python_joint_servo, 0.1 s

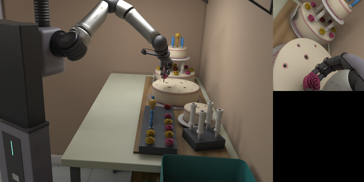R joints 133 3 -56 106 94 -55 -109, 445 -419 163, 0 0 -100, 100 0 0, 24, tips 12 21 104, 20 58 105, 5 57 105, -8 36 47. Torso joints 774. Base. Camera -799 -1044 547, 80 51 -32, 54 -84 3
arm.servo_j([2.319, 0.045, -0.971, 1.856, 1.645, -0.960, -1.897])
arm.gripper.move(0.024)
arm.move_thumb(0.012, 0.021, 0.104)
arm.move_index(0.020, 0.058, 0.105)
arm.move_middle(0.005, 0.057, 0.105)
arm.move_ring(-0.008, 0.036, 0.047)
torso.move(0.774)
base.move(0.000, 0.000, 0.000)

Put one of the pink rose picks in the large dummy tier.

arm.servo_j([2.268, -0.020, -0.882, 1.726, 1.612, -0.955, -1.799])
arm.gripper.move(0.009)
arm.move_thumb(0.015, 0.042, 0.097)
arm.move_index(0.019, 0.047, 0.102)
arm.move_middle(0.004, 0.047, 0.101)
